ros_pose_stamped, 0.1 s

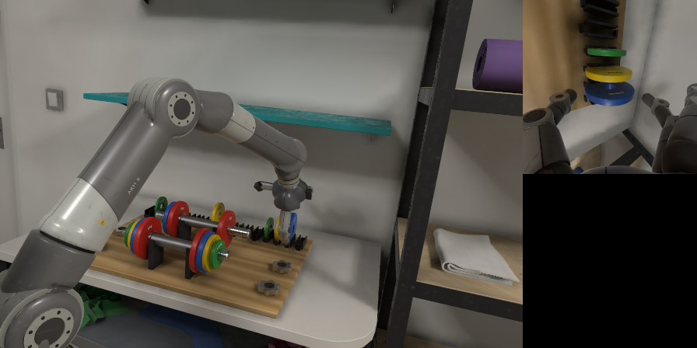R 794 -184 101, 54 4 -84, 84 6 54, 116, tips 0 -71 176, 30 124 157, 0 69 178, -30 124 157. Base. Camera -299 -486 522, 91 34 -24, 37 -92 9
pose: {position: {x: 0.7939, y: -0.1837, z: 0.1005}, orientation: {x: 0.656, y: 0.701, z: 0.204, w: 0.191}}
gripper: {position: 0.1164}
thumb: {thumb_x: 0.0000, thumb_y: -0.0709, thumb_z: 0.1757}
index: {index_x: 0.0303, index_y: 0.1245, index_z: 0.1569}
middle: {middle_x: 0.0000, middle_y: 0.0688, middle_z: 0.1778}
ring: {ring_x: -0.0303, ring_y: 0.1244, ring_z: 0.1567}
base: {forward: 0.0000, left: 0.0000, turn_left: 0.000}

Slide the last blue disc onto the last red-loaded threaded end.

pose: {position: {x: 0.8064, y: -0.1817, z: 0.0830}, orientation: {x: 0.662, y: 0.708, z: 0.181, w: 0.169}}
gripper: {position: 0.1159}
thumb: {thumb_x: 0.0000, thumb_y: -0.0708, thumb_z: 0.1759}
index: {index_x: 0.0303, index_y: 0.1250, index_z: 0.1565}
middle: {middle_x: 0.0000, middle_y: 0.0689, middle_z: 0.1777}
ring: {ring_x: -0.0303, ring_y: 0.1243, ring_z: 0.1569}
